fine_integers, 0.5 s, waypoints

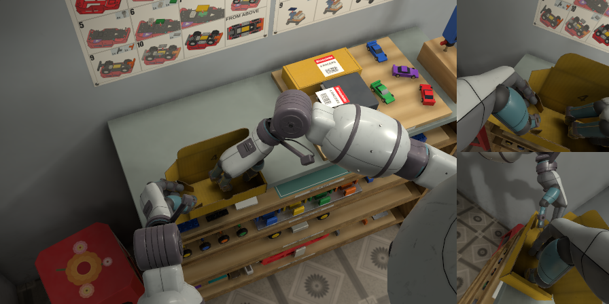R 647 72 823, 15 4 -99, -10 99 2, 32, tips 21 32 153, 30 84 154, 6 84 155. L 633 209 834, 35 -62 -70, -81 -58 11, 25, tips 22 -37 152, 29 -82 154, 6 -84 153. Base. Camera 62 267 1863, 53 -16 -83, -28 -96 0
64655,7151,82327,-1431,29891,464,3164,2119,3195,15295,2987,8353,15444,615,8446,15459,63317,20916,83379,22963,-11166,8713,2532,2177,-3722,15168,2939,-8157,15375,561,-8431,15349,0,0,0

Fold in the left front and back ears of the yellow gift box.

64639,7122,81142,-1434,29930,401,3700,2331,3032,15345,2999,9100,15558,619,8440,15463,63639,20230,83306,23245,-10072,9086,3449,2188,-3109,15273,2982,-8589,15465,561,-8650,15408,11,-30,1
